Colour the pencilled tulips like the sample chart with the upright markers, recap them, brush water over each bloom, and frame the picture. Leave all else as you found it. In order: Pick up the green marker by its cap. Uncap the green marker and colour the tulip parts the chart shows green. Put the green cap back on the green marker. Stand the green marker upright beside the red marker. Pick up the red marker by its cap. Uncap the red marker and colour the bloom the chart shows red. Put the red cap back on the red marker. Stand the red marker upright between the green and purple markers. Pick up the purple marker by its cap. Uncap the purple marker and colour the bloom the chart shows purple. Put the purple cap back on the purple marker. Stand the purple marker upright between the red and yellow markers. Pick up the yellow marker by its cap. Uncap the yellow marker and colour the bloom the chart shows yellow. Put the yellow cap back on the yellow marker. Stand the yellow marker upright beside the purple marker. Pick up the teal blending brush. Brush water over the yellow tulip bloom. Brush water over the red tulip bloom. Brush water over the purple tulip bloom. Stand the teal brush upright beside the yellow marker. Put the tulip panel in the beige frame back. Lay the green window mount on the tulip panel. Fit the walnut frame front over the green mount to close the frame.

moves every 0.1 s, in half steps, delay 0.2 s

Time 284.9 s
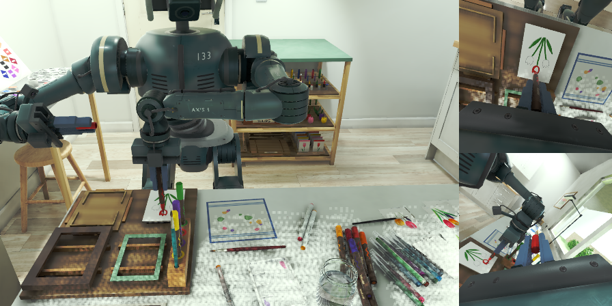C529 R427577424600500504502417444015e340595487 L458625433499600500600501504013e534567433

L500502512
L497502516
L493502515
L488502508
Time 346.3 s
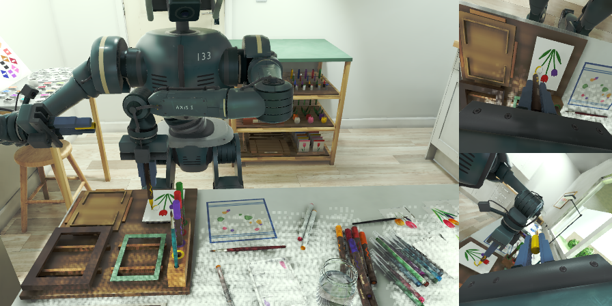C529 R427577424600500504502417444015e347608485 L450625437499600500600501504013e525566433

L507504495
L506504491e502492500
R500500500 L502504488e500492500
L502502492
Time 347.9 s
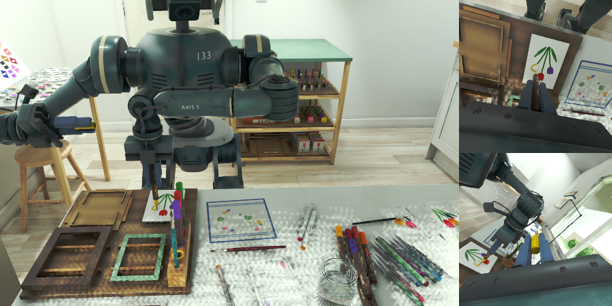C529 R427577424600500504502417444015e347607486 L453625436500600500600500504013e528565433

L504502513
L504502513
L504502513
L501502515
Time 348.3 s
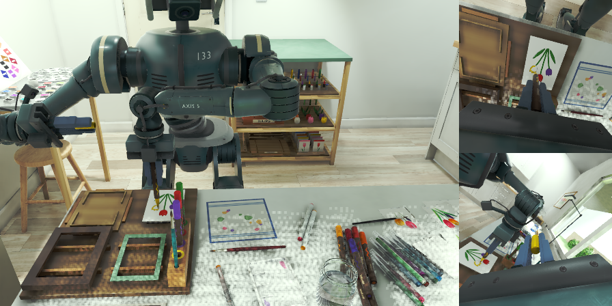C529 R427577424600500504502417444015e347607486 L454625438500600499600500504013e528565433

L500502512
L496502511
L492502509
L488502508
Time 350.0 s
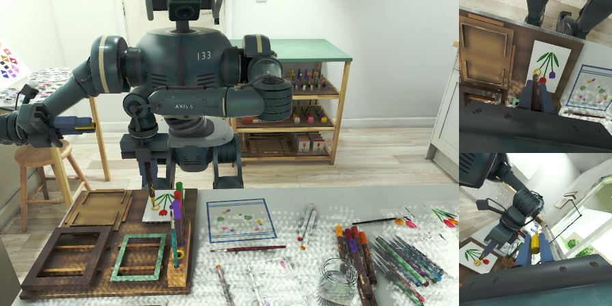C529 R427577424600500504502417444015e347607486 L450625439500600501600500504013e525566433

L513502495
L513502498
L510502502
L507502505
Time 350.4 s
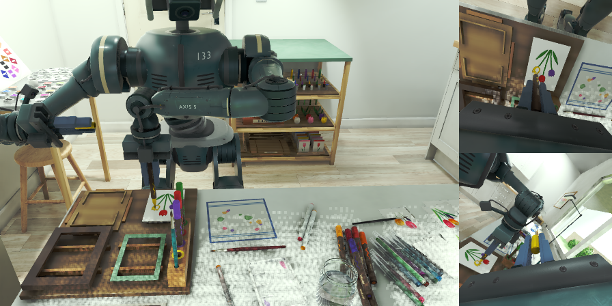C529 R427577424600500504502417444015e347607486 L452625438499600500600501504013e527566433

L504502511
L501502515
L497502516
L493502513
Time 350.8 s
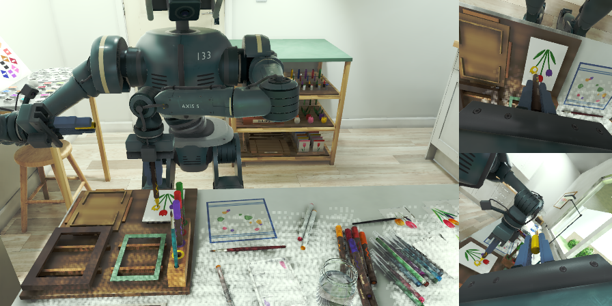C529 R427577424600500504502417444015e347607486 L453625439500600500600500504013e528565433

L490502508
L489502502
L491504494
L492504488
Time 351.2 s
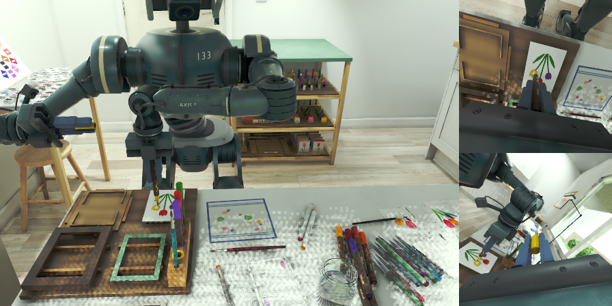C529 R427577424600500504502417444015e347607486 L452625441501600500600499504013e527565433

L495504485
L497504485
L504504489
L509502494
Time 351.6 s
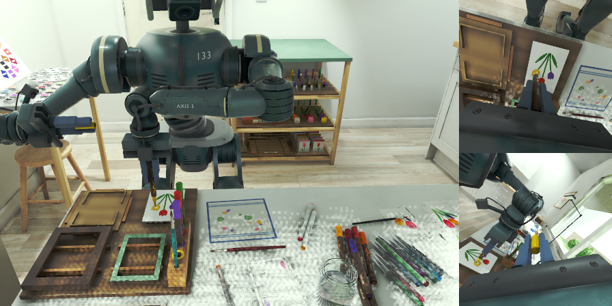C529 R427577424600500504502417444015e347607486 L451625440501600501600499504013e525566433

L513502498
L510502502
L505502507
L500502512
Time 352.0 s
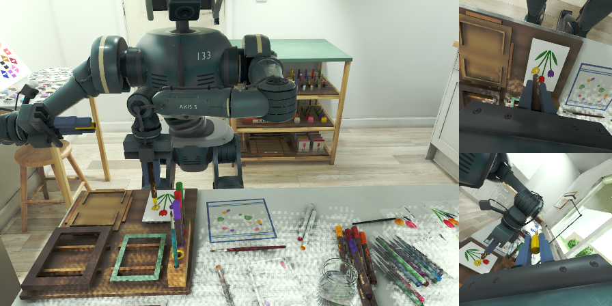C529 R427577424600500504502417444015e347607486 L452625439499600500600501504013e527566433

L495502513
L492502509
L494504499
L496504491
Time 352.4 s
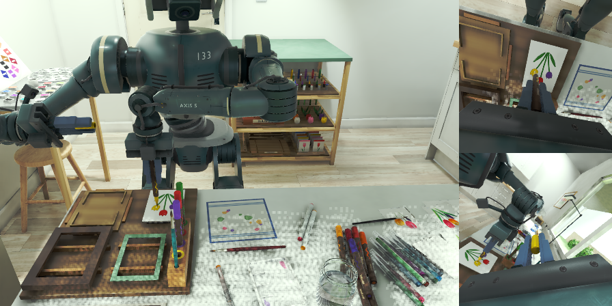C529 R427577424600500504502417444015e347607486 L452625440500600499600500504013e527566433

L498504487
L502504488
L505502495
L505502503
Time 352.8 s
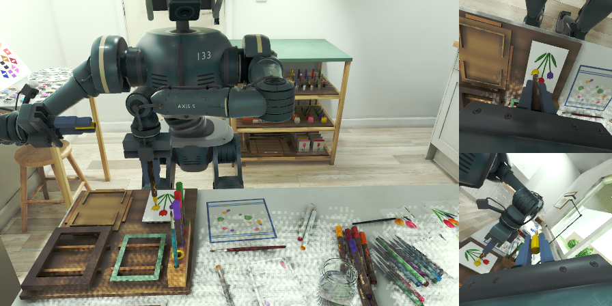C529 R427577424600500504502417444015e347607486 L451625440500600501600500504013e526566433

L501502506
L497502505
L496502501
L496502497
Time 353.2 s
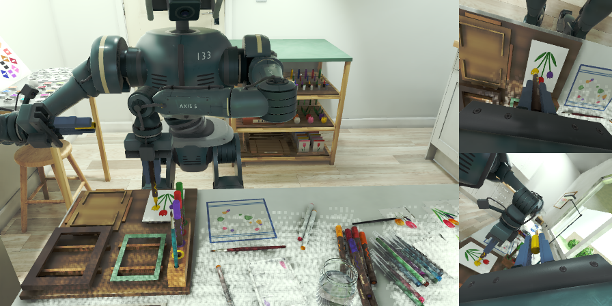C529 R427577424600500504502417444015e347607486 L452625440500600500600500504013e527566433

L498498498
L500492498e502490500
hold
L500496500
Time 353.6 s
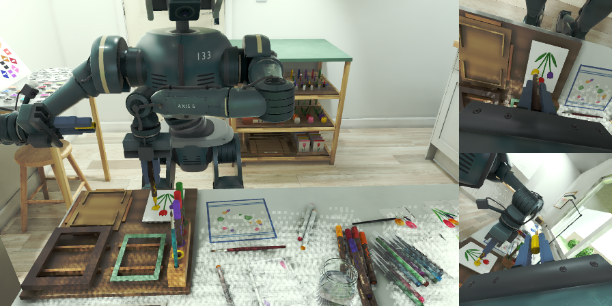C529 R427577424600500504502417444015e347607486 L451625440500600500600500504013e526566433

hold
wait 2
L500486500
L502472498501498504500
L507456495504496513500
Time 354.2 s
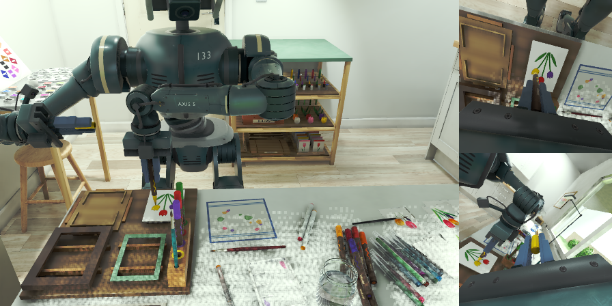C529 R427577424600500504502417444015e347607486 L451624440500600500600500504013e526565433

L511448494507492524500
L516448491509490536500
L521454488513486547500
L524458484514484552500
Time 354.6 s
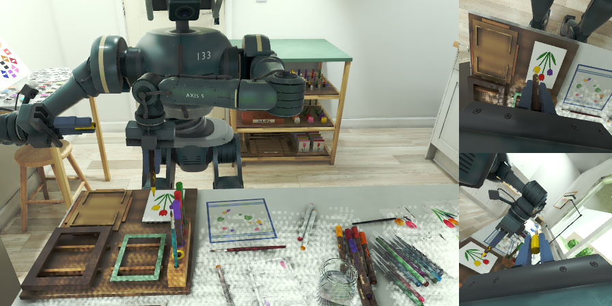C529 R427577424600500504502417444015e347607486 L453615439490600502599509507013e533563433

L524458482514484552500
L524456484514484552500e597542546
L526456483514484552500
R504500501 L526454483514486552500
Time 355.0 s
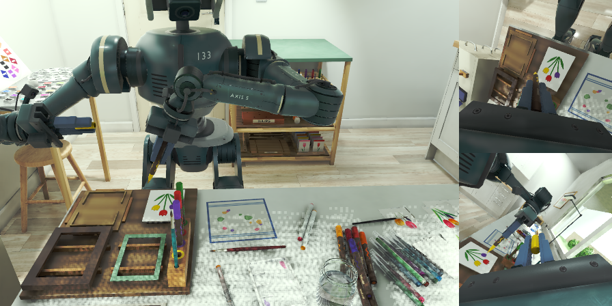C529 R427577424600500504502417444015e347607486 L457606436455589509588543520013e556571439

R510498500 L526452483514486554500
R531500500 L526452481514484554500
R555500503 L528452481514484552500
R573500502e518504471 L530452482514484552500
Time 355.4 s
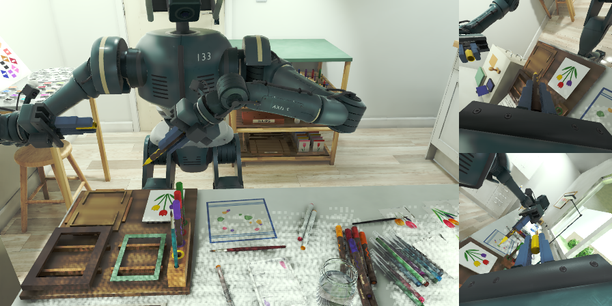C529 R428577424600500504502417444015e347608485 L463595432423563510562570535013e573581451

R579498502 L531450480514484552500
R563500502 L531452480514486552500
R540500502 L528456481513488547500
R518500502 L521466486509490535500
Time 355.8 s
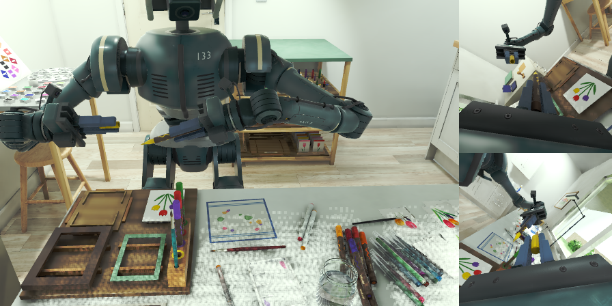C529 R442577424600500504502417444015e351609479 L469585428404529504527583549013e582591465

L514478493506492522500
L505490497502496511500
hold
hold
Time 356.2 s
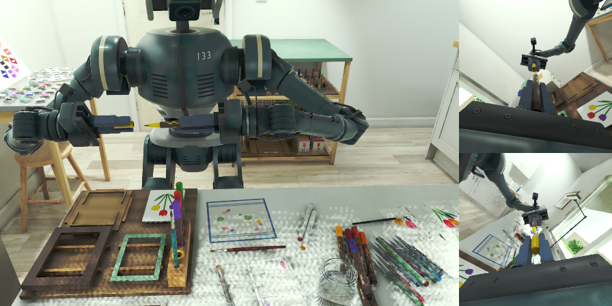C529 R448577425600500504502417444015e353610477 L474577425400503497500583556013e584599472

hold
hold
L500500500
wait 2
R506500499
R515500499
R522498500
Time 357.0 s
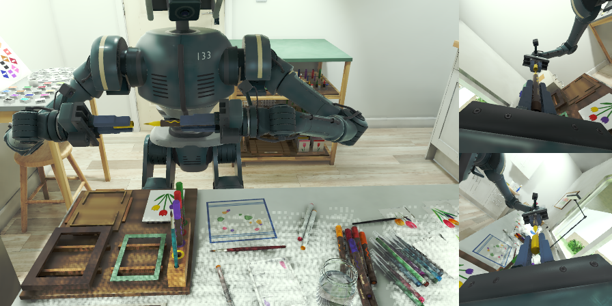C529 R447577425600500504502417444015e353610477 L474577425400501496499583556013e584600473

R528498502
R533500500
R533500500
R533500500502500502500
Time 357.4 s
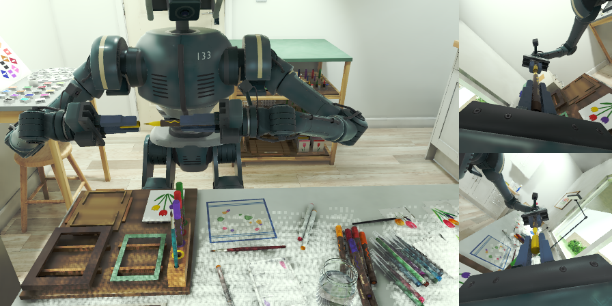C529 R452577424600500504502417444015e355611474 L474577425400501496499583556013e584600473

R532498502
R530500502500498500500
R528500502
R526500501500500500500
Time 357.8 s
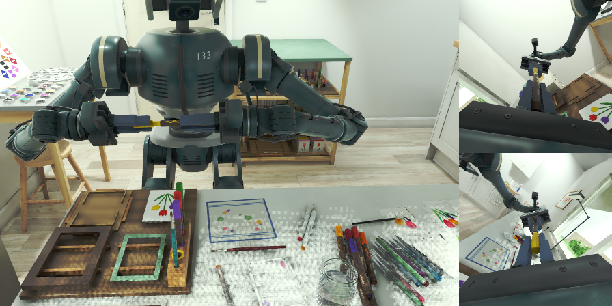C529 R459576425600500504502418443015e358611470 L474577425400501496499583556013e584600473

R524500501
R524500503
R522500502
R520500504
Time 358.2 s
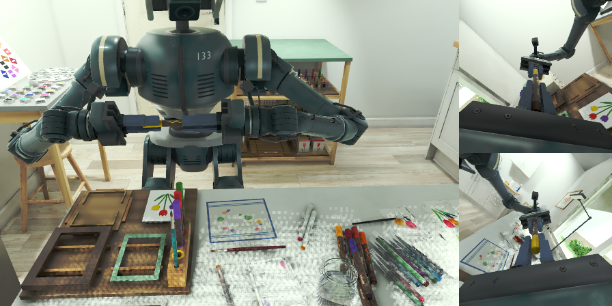C529 R463576425600500504502418443015e360612467 L475577425400501496499583556013e584600473

hold
hold
R504502503
R493502503
R487500502
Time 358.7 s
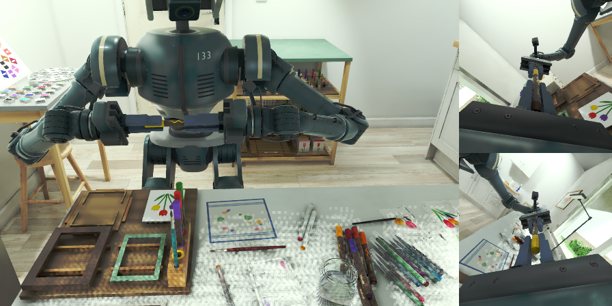C529 R464576424600500504502418443015e361612466 L476577424400501496499583556013e585600474

R487500502
R492500500
hold
hold
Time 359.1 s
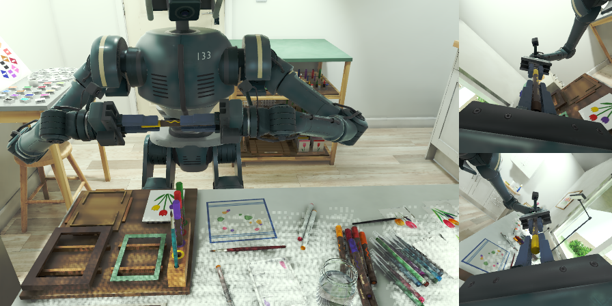C529 R462576425600500504502418443015e360612468 L474577425400501496499583556013e584600473

L502500500500500500521
hold
hold
hold
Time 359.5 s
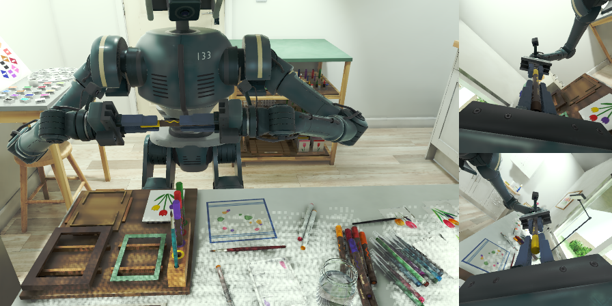C529 R462576425600500504502418443015e359612468 L474577425400501496499583556019e584600473

L502500500
L510500500
L522500500
L545500501
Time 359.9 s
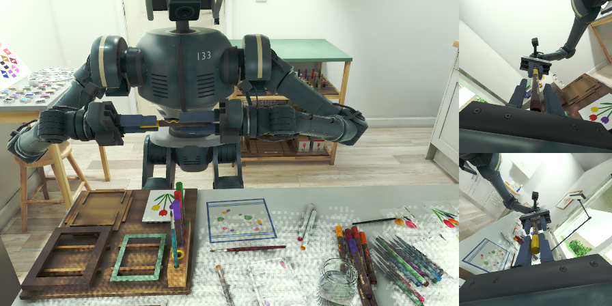C529 R461576425600500504502418443015e359612468 L474577425400501496499583556034e584600473

R501500496498500502500 L561500502
R503502484494498511500 L569498504
R504506470488496520500 L567498503
R506512450481494533500 L551500502
